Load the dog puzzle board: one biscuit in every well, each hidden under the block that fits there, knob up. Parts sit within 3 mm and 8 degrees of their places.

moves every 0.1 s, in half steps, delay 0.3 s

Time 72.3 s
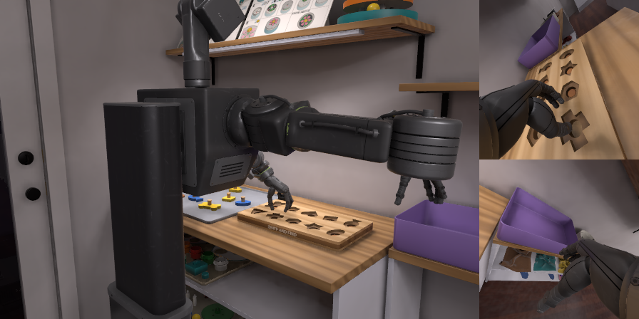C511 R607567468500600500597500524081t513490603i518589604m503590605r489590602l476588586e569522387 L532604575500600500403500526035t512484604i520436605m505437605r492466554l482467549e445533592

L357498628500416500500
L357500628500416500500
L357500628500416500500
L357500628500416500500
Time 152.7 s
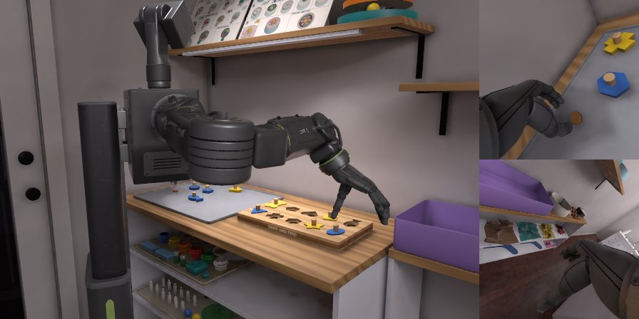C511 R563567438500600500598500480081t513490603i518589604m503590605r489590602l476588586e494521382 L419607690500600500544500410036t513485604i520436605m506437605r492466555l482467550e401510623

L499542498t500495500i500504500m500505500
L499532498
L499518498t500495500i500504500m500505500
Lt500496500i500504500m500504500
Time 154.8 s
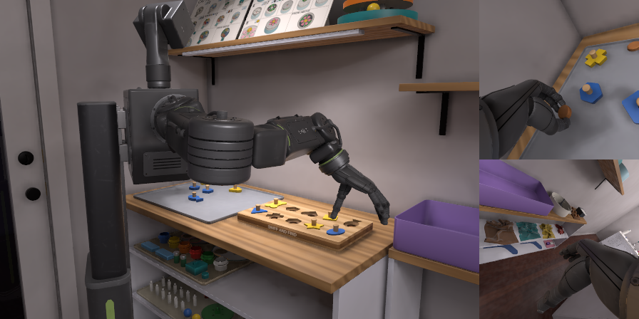C511 R563567438500600500598500480081t513490603i518589604m503590605r489590602l476588586e494521382 L434601689499600500532500405019t513476604i520443605m505446605r492466549l482467544e402510623

L682498438502552499500t501493499m500503499r499499499
L678498429502552499500t501492498i499505499m500504499
L675498420501552497500
L671498410499552498500t501495499i499503499m500502499
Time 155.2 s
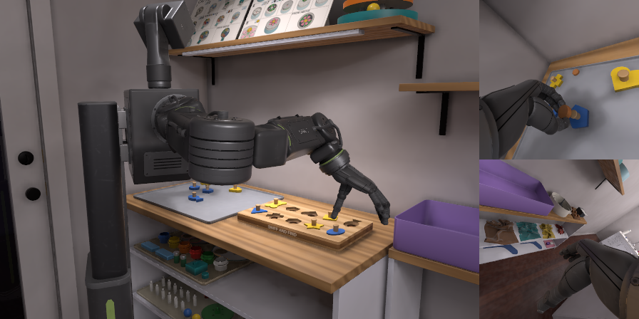C511 R563567438500600500598500480081t513490603i518589604m503590605r489590602l476588586e494521382 L464599684499600499504499400018t513476604i520443605m505446605r492465548l482465543e409517626

L665498402499552498500r500500501l500500501e578544508
L659498391499552498500r500500502e586540505
L654496385499550498500t500496499m500501499l500501502
L648498374499550498500t500495499r500500502
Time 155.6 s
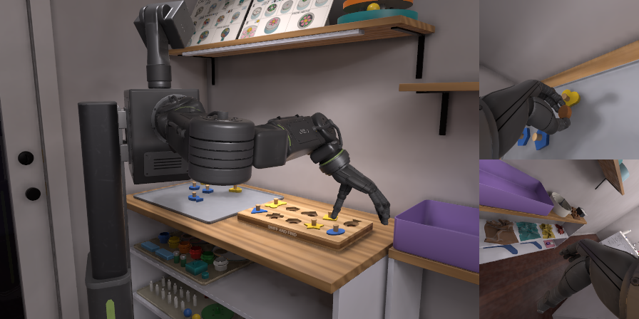C511 R563567438500600500598500480081t513490603i518589604m503590605r489590602l476588586e494522382 L493599672499600500475500403019t513477604i520443605m505446605r491464547l482465543e420525629

L641498368501552497500
L632498361502552499500t500493498i500504499m500502499
L625498353499552498500t500491498i500505499m500503500r500500499e595530479
L618498347499552498500t500492498r500500498l501499499e597526474
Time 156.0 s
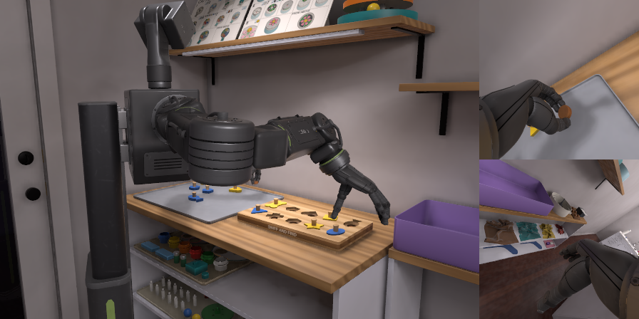C511 R563567438500600500598500480081t513490603i518589604m503590605r489590602l476588586e494522382 L519599654499600500449499414020t513477605i519443605m505446605r491465549l482466544e434532629

L609498340499552498500m500503499
L600498335500552500500t501492498m500504498r500499498
L592498330500552500500l500500499
L581498330500552500500t501495499i499504499m500502500e591522453
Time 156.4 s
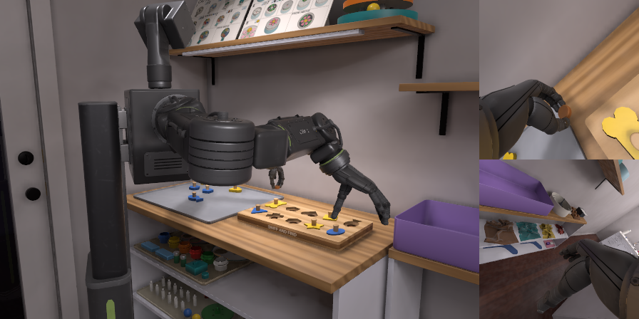C511 R563567438500600500598500480081t513490603i518589604m503590605r489590602l476588586e494522382 L540599631500600500426500433019t512476604i520443605m505446605r491465549l482466545e449537626

L569500337499548498500r500500501e585514453
L553512356499542498500t501494499i499505499l500500501
L537530386499534498500t501493499m500503499
L521544423497524499500t501494499i499504499m500502499
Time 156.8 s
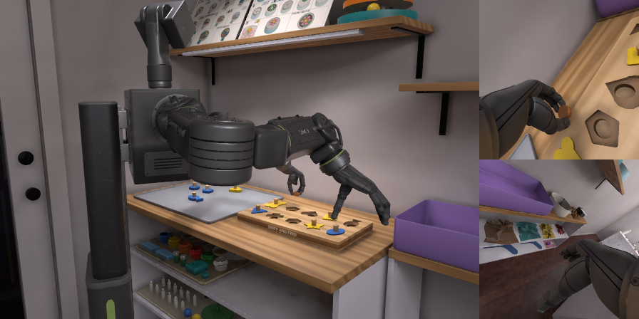C511 R563567438500600500598500480081t513490603i518589604m503590605r489590602l476588586e494522382 L556599604499600501410500457019t512476604i520443605m505446605r491464547l482465543e465542620

L509548458
L502540484t500496499i500502499m500501499r500501501l501501501
L499530496t500497499
L497520503r500501502l501501502
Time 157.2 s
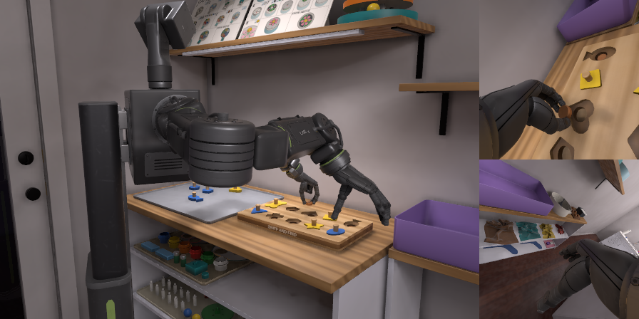C511 R563567438500600501598500480081t513490603i518589604m503590605r489590602l476588586e493522382 L564603583500600500403500477019t513477605i520444605m505446605r491464549l482465544e475545613

L499512503t500496499
L498506501t501493498i499504499
Lt501492498m500502499r500500499l500499499
Lt501492498m500503499r500499498
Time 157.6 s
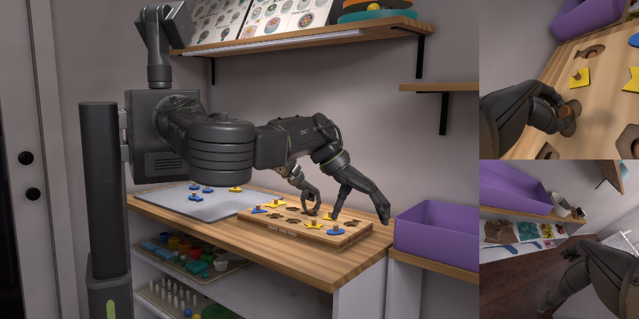C511 R563567438500600501598500480081t513490603i518589604m503590605r489590602l476588586e493522382 L565609581500600500402500479020t513477605i520443605m505446605r492465550l482466545e476548611

Li499505499l500500498
Lr500499498l500500498
hold
Ll500499499
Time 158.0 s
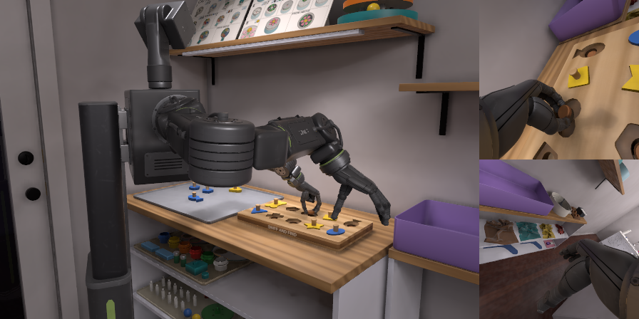C511 R563567438500600501598500480081t513490603i518589604m503590605r489590602l476588586e493522382 L565610581500600500402500479019t513477604i520443605m505446605r492465549l482466545e476548610

hold
hold
L497498503
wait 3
L497500503
L496500506t500494499i500504499m500502500
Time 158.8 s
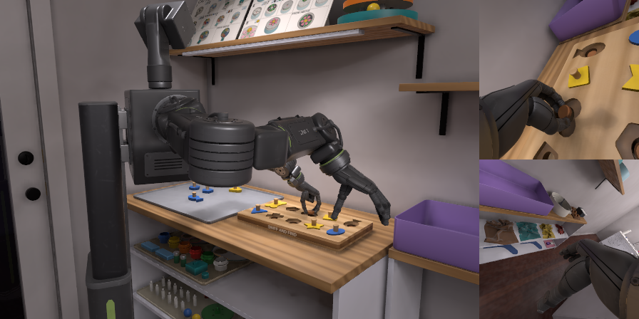C511 R563567438500600501598500480081t513490603i518589604m503590605r489590602l476588586e493522382 L565610581500600500402500479019t513477604i520443605m505446605r492464548l482465543e476548610

Lt500498500i500501500m500501500
Lt500501500i500499500m500499500
Lt500501500i500498500
Lt500502500i500498500m500498500
Lt500502500i500498500m500497500
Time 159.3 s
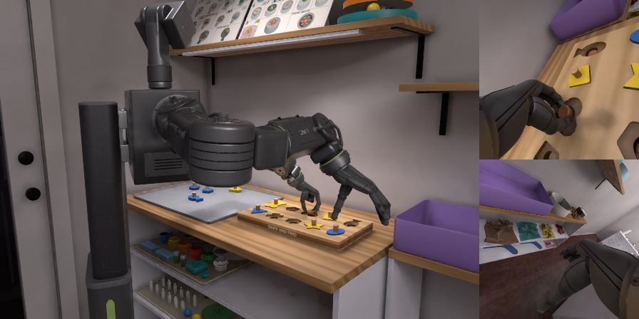C511 R563567438500600501598500480081t513490603i518589604m503590605r489590602l476588586e493522382 L565610582500600500402500479020t513477604i520443605m505446605r492464548l482465543e475548611

hold
Lt500502500m500497500r500502502l500501503
L498496501t500502500m500497500r500501503
L498480501r500500504l501502503
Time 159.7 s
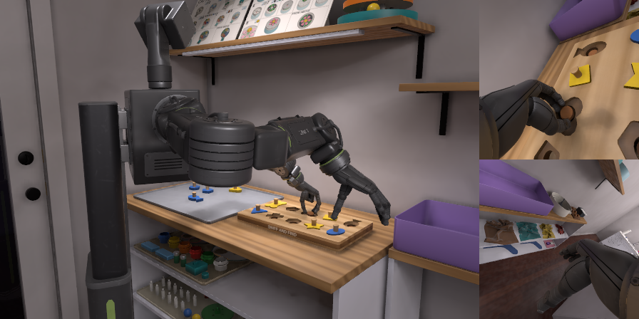C511 R563567438500600501598500480081t513490603i518589604m503590605r489590602l476588586e493522382 L564610582500600500402500479024t512479605i520441605m505444605r492464548l482465543e475548611

L495460504500498500500r500500503l501501504
L483442526500490500500
L466436555500480500500r500500502l500500503
L440450593500464500500r500500502e442468549
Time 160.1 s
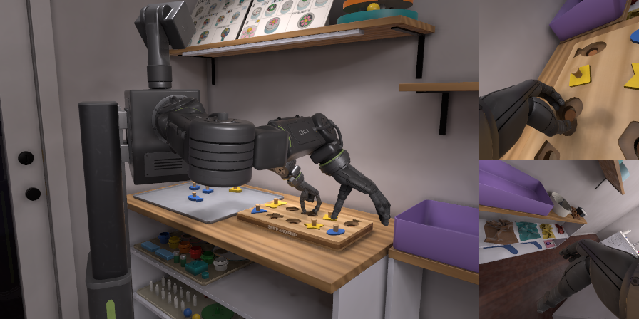C511 R563567438500600501598500480081t513490603i518589604m503590605r489590602l476588586e493522382 L564609582500600500402500479028t512481604i520440605m505441605r492465551l482466546e475548611

L418472623500452500500e422472553
L401490647500444500500e405474553
L389498658500438500500r500501501e396478548
L381500661501436502500e394474542
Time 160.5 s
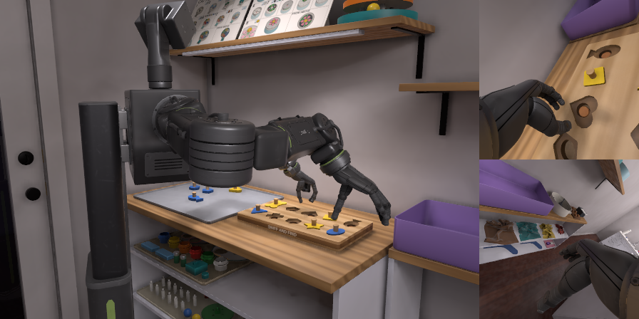C511 R563567438500600501598500480081t513490603i518589604m503590605r489590602l476588586e493522382 L560600589500600500405500470028t512481604i520440605m505440605r492465554l482467549e470544616

L376500659501436502500e396472535
L371498657501436502500e400464529
L368498654500436500500
L364498651500436500500
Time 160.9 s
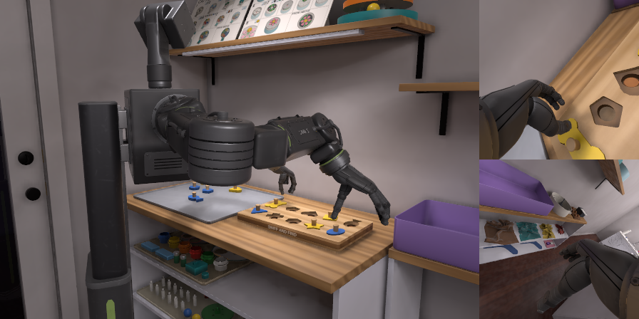C511 R563567438500600501598500480081t513490603i518589604m503590605r489590602l476588586e493522382 L544599613500600500419500441028t512481604i520440605m505440605r492466555l482467550e454540624

L360498646501436502500
L357500643501438502500
L353498638503438501500
L349498635503438501500
